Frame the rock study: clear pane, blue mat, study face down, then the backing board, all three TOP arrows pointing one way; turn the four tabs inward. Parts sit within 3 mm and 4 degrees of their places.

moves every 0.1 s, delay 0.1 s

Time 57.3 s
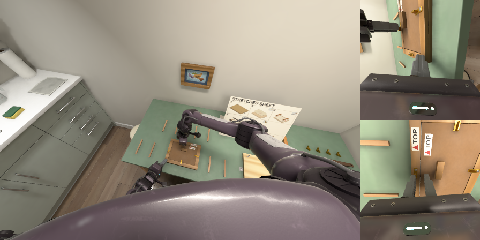C554 R506697336500600500478499402018e563598299 L477698306542549576476587457000e419616201

R500505500
hold
hold
R499500498
hold
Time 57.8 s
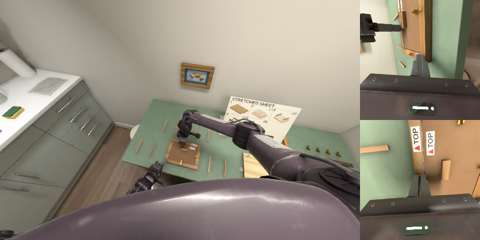C554 R506699337500600500475500403002e563599298 L477698306542549576476587457000e418616201

R499500498500499500500
R499500498500496500500
R499500497500491500500e497495504
R499500495500478500500
R499500493500464500500
R500499493500457500500
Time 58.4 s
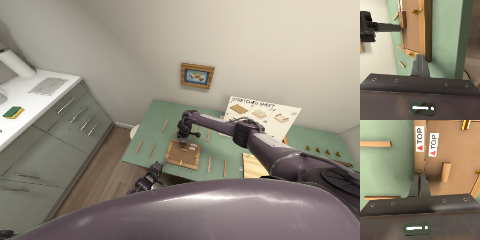C554 R506700336500600500499500400002e563597301 L477699306542549576476587457000e419616201

R501499492500456500500
R502499493500456500500
R503499493500455500500
R504499494500455500500
R504499494500457500500
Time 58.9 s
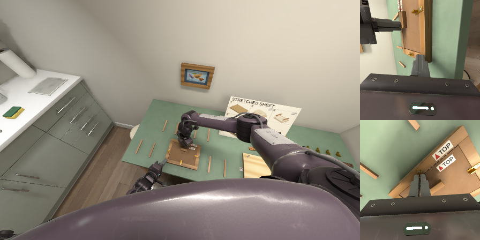C554 R507700333500600500573500432002e565591304 L477699306542549576476587457000e419616201

R504499495500463500500
R503499496500471499516
R502499497500483499500
R500499498500494500500
hold
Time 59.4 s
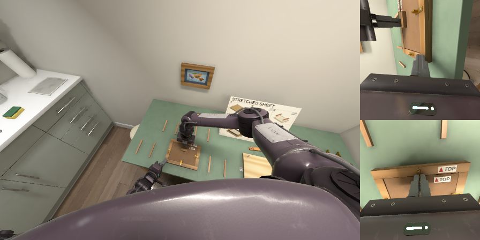C554 R509700332500600500597500478010e565588306 L477699305542549576476587457000e419616201

hold
R501500500
R501499499
R500495499
R498491498
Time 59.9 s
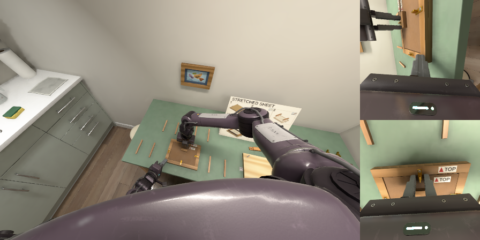C554 R509699332500600500597500478018e565588306 L477699306542549576476587457000e419616201

R489489495
R478490491e485498504
R467494486500501500500e475501503
R460498483
R458500481
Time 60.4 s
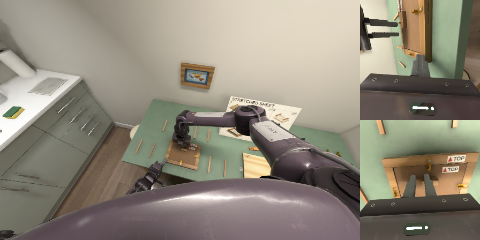C554 R497695328500600500597500477018e556588307 L477698306542549576476587457000e419616201

R460501482500501500500
R468504486 L500501500
R478507490
R489508494
R497508498500500500482
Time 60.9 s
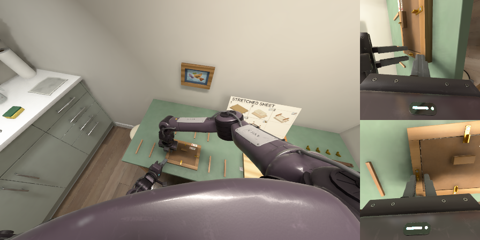C554 R480698320500600500597500476018e542591304 L477698306542549576476587457000e419616201

R501505500
hold
hold
hold
hold
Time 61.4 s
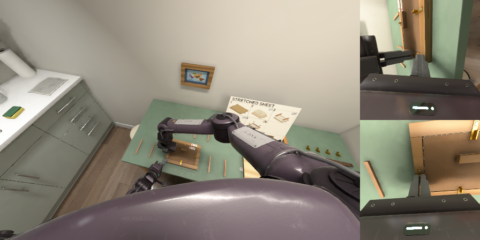C554 R480699320500600500597500476002e541592303 L477698306542549576476587457000e419616201

hold
R501499499500497500500
R502499499500491500500
R504499499500477501500
R505499499500465501500
R506499500500459500500
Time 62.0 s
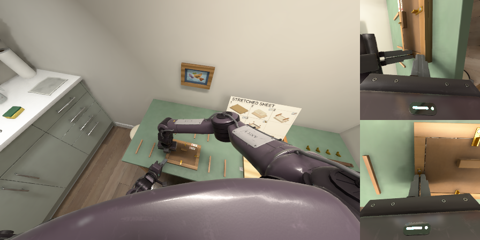C554 R481699320500600500600500500002e542590305 L477698306542549576476587457000e419616201

R506499501500456500500
R505499502500456500500
R505499503500456500500
R504499504500456500500
R503499504500457500500
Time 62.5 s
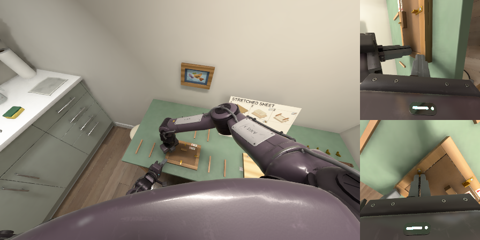C554 R484699322500600499568500573002e540583309 L477699306542549576476587457000e419616202

R502499504500463500500
R501499503500471501516e496494502
R500499501500484501500
hold
R499499499501499500500
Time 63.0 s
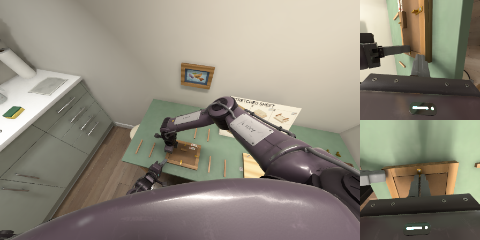C554 R485700323500600499523501597002e538579310 L477699306542549576476587457000e419616201

hold
R501500499500500500500
R502500500
hold
hold
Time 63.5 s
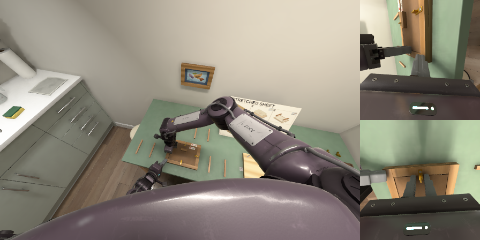C554 R485700323500600500522500597018e538580310 L477699306542549576476587457000e419616201

hold
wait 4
R501495499 L499497499
R502489499 L497492497
R506481498501500501500 L491483497
R513474497503500503532 L484476496500499500540e480488492
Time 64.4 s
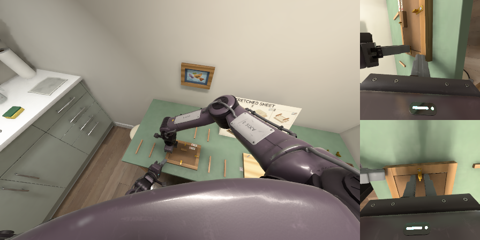C555 R485696323500600500523500597018e541576311 L476696305542550576476587456000e416614199

R524471495505500505500 L474472497500500500540
R532471493507500507500 L467471500500500500540
R537472492508500508500 L465472501501500500540
R539472491509500509500 L468475501501500500531
R538473490508500508500e563483489 L477482501
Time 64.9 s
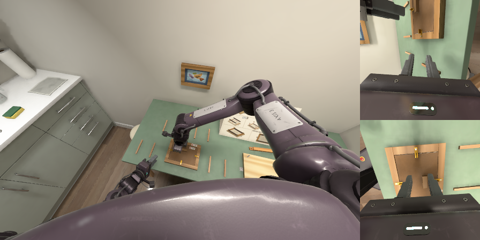C554 R501681320488599512523491597049e571563315 L459682305542550576476587456040e401604194

R535475490507500508500e562491480 L487489500
R526481492506500506500e550495480 L494494500
R517488495504500503500e531498485
R508494498502500501500e513499493
Re503498499
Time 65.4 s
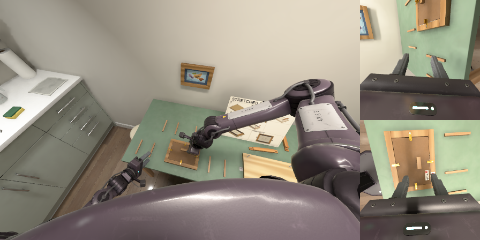C554 R514670317478595523525483595050e592561307 L453678305542550576476587457050e398601194

hold
hold
hold
R501500498
R501500498
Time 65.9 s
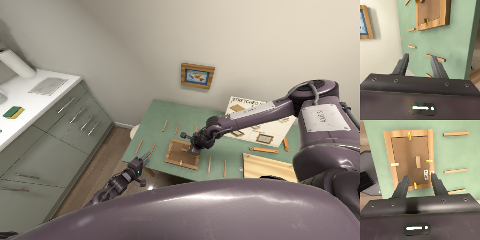C554 R515670317478595523525482595050e593560307 L454678305542550576476587457050e399601194

R501501498
L501500499
hold
hold
L500499499
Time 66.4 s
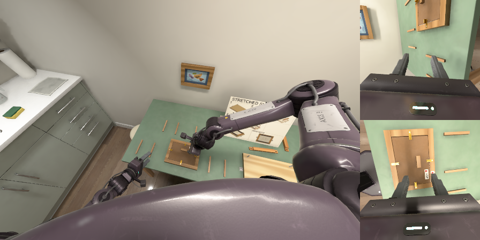C554 R515671317478595523525482595050e593561307 L454678305542550576476587457050e399601194

hold
hold
hold
hold
hold
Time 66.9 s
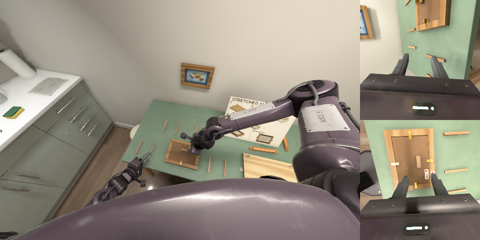C554 R515671317478595523525482595050e593561307 L454678305542550576476587457050e399601194

done
